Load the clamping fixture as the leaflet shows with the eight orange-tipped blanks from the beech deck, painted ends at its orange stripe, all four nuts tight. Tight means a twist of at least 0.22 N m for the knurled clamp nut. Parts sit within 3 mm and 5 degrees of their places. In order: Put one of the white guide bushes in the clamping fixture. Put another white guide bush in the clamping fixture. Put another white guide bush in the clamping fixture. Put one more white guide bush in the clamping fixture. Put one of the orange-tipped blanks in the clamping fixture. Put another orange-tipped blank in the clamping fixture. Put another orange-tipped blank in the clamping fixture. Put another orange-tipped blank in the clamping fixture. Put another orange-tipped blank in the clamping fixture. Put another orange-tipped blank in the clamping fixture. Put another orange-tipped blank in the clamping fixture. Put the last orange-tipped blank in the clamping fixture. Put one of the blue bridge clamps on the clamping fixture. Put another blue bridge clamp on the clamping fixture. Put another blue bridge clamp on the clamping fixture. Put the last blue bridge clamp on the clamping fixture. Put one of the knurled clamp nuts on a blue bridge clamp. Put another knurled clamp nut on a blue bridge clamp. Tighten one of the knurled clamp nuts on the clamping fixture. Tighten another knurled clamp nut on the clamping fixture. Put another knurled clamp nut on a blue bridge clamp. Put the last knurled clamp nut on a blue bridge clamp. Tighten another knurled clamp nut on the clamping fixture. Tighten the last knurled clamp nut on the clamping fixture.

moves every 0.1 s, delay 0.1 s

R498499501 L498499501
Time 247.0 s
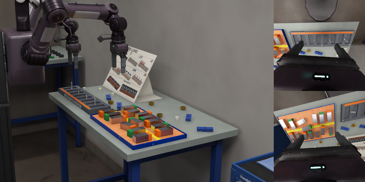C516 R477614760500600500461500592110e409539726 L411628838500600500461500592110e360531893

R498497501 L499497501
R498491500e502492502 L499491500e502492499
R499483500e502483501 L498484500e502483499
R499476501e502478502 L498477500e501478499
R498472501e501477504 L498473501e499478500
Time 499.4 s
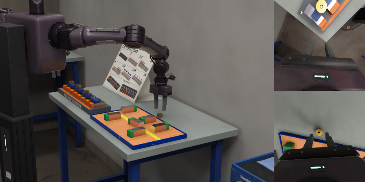C516 R529673781499600499575500434041e495568725 L376658899500600500455500411039e307566887

hold
hold
hold
hold
hold
R498500500
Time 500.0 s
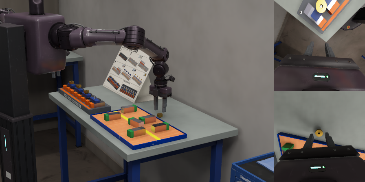C516 R529674781500600500575500434041e495569724 L376658899500600500455500411039e307566887

R498500501
hold
hold
R499499499
R499500499
R499504498
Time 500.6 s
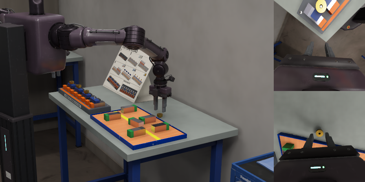C516 R529674781500600500575500434041e495569724 L376658899500600500455500411039e307566887

R499508498
R499512499
R499513499
R499510499
R499506499
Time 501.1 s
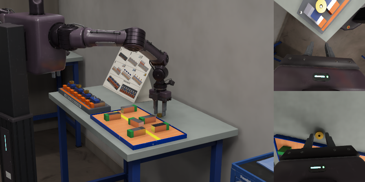C516 R529680781500600500575500434041e496572726 L376659899500600500455500411039e307566887

hold
hold
hold
R499500500500500500478
hold
hold
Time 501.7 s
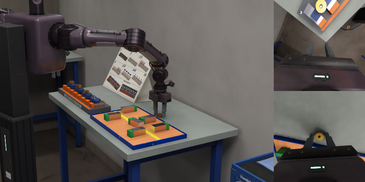C516 R529681781500600500575500434040e496572726 L376658899500600500455500411039e307566887

hold
hold
hold
R499492499 L501499497500495500500
R499480499 L506497493500487500500
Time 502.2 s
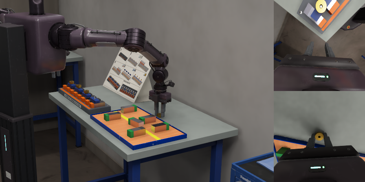C516 R529681781500600500575500434029e496572726 L376658899500600500456500410039e307566887

R492469502500498500500 L511497489500476500500
R481461506500493500500 L514498485500463500500
R466463511500482500500 L516498483500454500500
R452473516500467500500 L516498483500450500500
R446484518499455500500e501490507 L515499485500448499500e518497506
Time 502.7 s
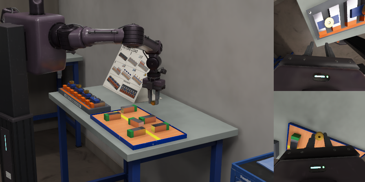C516 R515663786500600501591500458029e494566720 L384657891500600500528500404039e315566890

R447492519499450500500e503490514 L514499486500447499500
R450497518500448500500e503492517 L514499487500447500500
R453498516500447501500 L513499486500447500500
R455497515500448501500 L513499486500447500500
R455497515500448500500 L513499486500447500500e518499505
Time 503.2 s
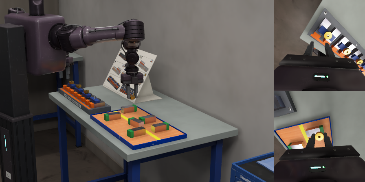C516 R488660795500600500585500553029e495562728 L392657883500600500596500472039e323566893

R455498515500448500500 L512499487500447500500e519497504
R454498516500448500500 L512500487500447500500e520493503
R452497517500448500500 L513500487500447500500e520495503
R450496517500448500500 L513498487500446500500e521499502
R449497517500451501500 L513499486500446500500e521496502
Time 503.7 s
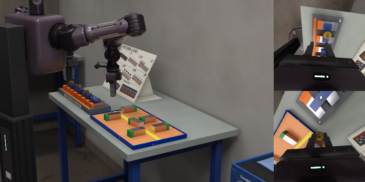C516 R463659805501600500501500600029e496556748 L400657877500600500575500567039e333564894

R448498517500458501500 L513499486500447500500e522495501
R456499515500469500500 L515499485500447500500e522495501
R469501510500482500500 L516499484500447499500e524494499
R483500505500492501500 L517499483500448500500e525497499
R494500500 L518499481500451500500e525503499
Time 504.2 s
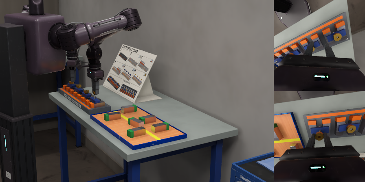C516 R443659812500600500452500588029e491555768 L408657869500600500484500599039e345561894

L518499481500460500500e523504499
R500499499 L514499485500474500500
L510499490500485500500
hold
hold
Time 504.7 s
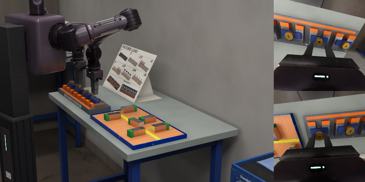C516 R443659812500600500452500588029e491555768 L415657862499600500442500582039e354563894

L499499499
hold
R500501499 L499502499
R500503498500499499500 L498507499
R499505498 L498511499
